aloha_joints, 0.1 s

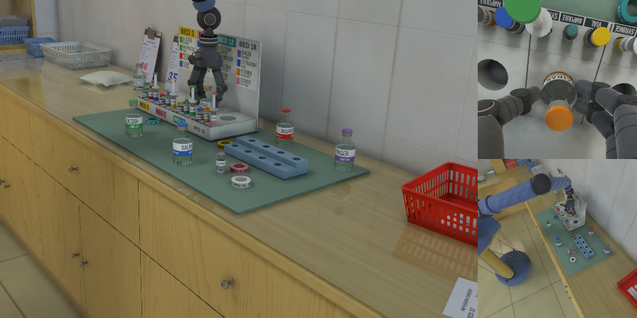R joints -27 115 -1 96 -58 18 53, 599 -775 91, 0 -1 -100, 57 82 0, 46, tips 0 -35 176, 15 34 178, -15 34 177. Torso joints 662. Base. Camera -1157 -1157 544, 93 14 -34, 17 -99 4
[-0.465, 2.004, -0.016, 1.681, -1.011, 0.314, 0.919, 0.31, 0.000, -0.035, 0.176, 0.015, 0.034, 0.178, -0.015, 0.034, 0.177, 0.662, 0.000, 0.000, 0.000]

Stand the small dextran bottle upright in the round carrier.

[-0.450, 2.007, -0.020, 1.685, -1.020, 0.318, 0.919, 0.43, 0.000, -0.047, 0.176, 0.015, 0.046, 0.178, -0.015, 0.046, 0.177, 0.663, 0.000, 0.000, 0.000]
